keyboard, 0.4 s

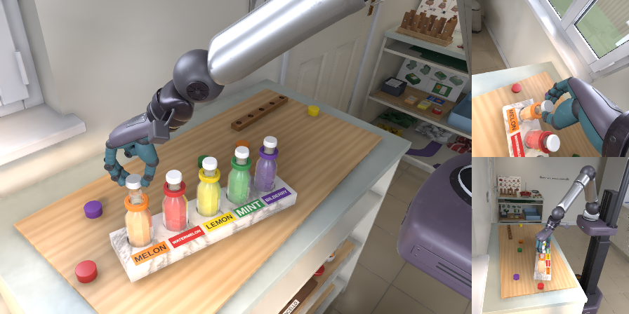R -149 446 511, 0 100 0, -98 0 18, 23, tips 16 29 124, 24 67 125, 6 67 125, -10 42 56, -22 42 51. Base. Camera 1491, 4 60 80, 100 -7 0

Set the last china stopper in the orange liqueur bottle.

> x15
